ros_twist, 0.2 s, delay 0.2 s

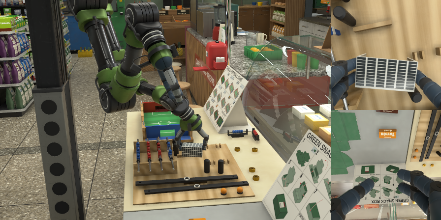R 344 -665 1257, 35 2 -94, -6 100 0, 36, tips 0 -27 145, 12 26 147, -12 26 147. L 453 -175 893, 6 19 -98, 95 -30 0, 78, tips 0 48 145, 12 -47 146, -12 -47 147. Base. Camera 234 -1723 1559, 7 95 -31, 100 -8 -4

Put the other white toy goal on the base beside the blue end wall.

right_twist: {linear: {x: -0.002, y: -0.002, z: 0.088}, angular: {x: 0.00, y: 0.00, z: 0.00}}
right_gripper: {position: 0.035}
right_thumb: {thumb_x: 0.000, thumb_y: 0.000, thumb_z: 0.000}
right_index: {index_x: 0.000, index_y: 0.000, index_z: 0.000}
right_middle: {middle_x: 0.000, middle_y: 0.000, middle_z: 0.000}
left_twist: {linear: {x: -0.004, y: -0.001, z: 0.089}, angular: {x: 0.00, y: 0.00, z: 0.00}}
left_gripper: {position: 0.064}
left_thumb: {thumb_x: 0.000, thumb_y: 0.000, thumb_z: 0.000}
left_index: {index_x: 0.000, index_y: 0.000, index_z: 0.000}
left_middle: {middle_x: 0.000, middle_y: 0.000, middle_z: 0.000}
cmd_vel: {linear: {x: 0.000, y: 0.000}, angular: {z: 0.00}}
